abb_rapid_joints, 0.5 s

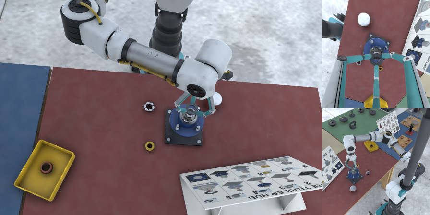R joints 107 6 -87 79 -80 96 -107, 492 141 182, 0 0 -100, 100 3 0, 35, tips 0 -23 197, 21 13 199, -21 13 198. Torso joints 284. Base. Camera 942 42 1116, -42 0 -91, -19 98 9
MoveAbsJ [106.8,5.6,-87.0,79.2,-79.7,96.0,-107.1], vmax, fine, tool0;
g_MoveTo 35.2;
Set_thumb [0.0,-22.9,197.4];
Set_index [21.2,12.8,198.7];
Set_middle [-20.8,12.6,198.4];
Set_torso [284.3];
Set_base [0.0,0.0,0.0];

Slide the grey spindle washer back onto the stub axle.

MoveAbsJ [104.2,5.7,-88.6,80.7,-81.9,93.5,-106.2], vmax, fine, tool0;
g_MoveTo 20.3;
Set_thumb [0.0,6.3,187.3];
Set_index [-19.5,-10.6,178.7];
Set_middle [19.5,-11.2,178.5];
Set_base [0.0,-0.1,0.0];
